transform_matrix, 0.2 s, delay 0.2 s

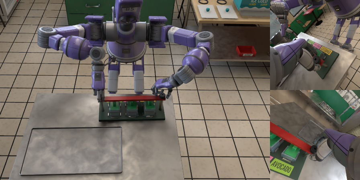R 500 -122 958, 0 -1 -100, 100 2 0, 43, tips 15 18 124, 24 76 125, 6 76 125, -10 41 61. L 487 194 958, 0 0 -100, 40 92 0, 44, tips 15 -17 125, 24 -76 126, 6 -75 126, -10 -41 61. Base. Camera 1535 15 2019, -71 2 -70, 1 100 3
right matrix: -0.024 1.000 -0.004 0.500 1.000 0.024 -0.008 -0.122 -0.008 -0.004 -1.000 0.958; gripper: 0.043; thumb: 0.015 0.018 0.124; index: 0.024 0.076 0.125; middle: 0.006 0.076 0.125; ring: -0.010 0.041 0.061
left matrix: -0.916 0.400 -0.001 0.487 0.400 0.916 0.001 0.194 0.001 0.000 -1.000 0.958; gripper: 0.044; thumb: 0.015 -0.017 0.125; index: 0.024 -0.076 0.126; middle: 0.006 -0.075 0.126; ring: -0.010 -0.041 0.061
base: 0.000 0.000 0.000

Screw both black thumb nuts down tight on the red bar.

right matrix: -0.749 0.662 -0.007 0.500 0.662 0.749 -0.003 -0.122 0.003 -0.006 -1.000 0.959; gripper: 0.044; thumb: 0.015 0.017 0.124; middle: 0.006 0.077 0.125; ring: -0.010 0.040 0.066
left matrix: -0.914 -0.406 -0.006 0.486 -0.406 0.914 0.003 0.195 0.004 0.005 -1.000 0.959; middle: 0.006 -0.076 0.126; ring: -0.010 -0.040 0.065
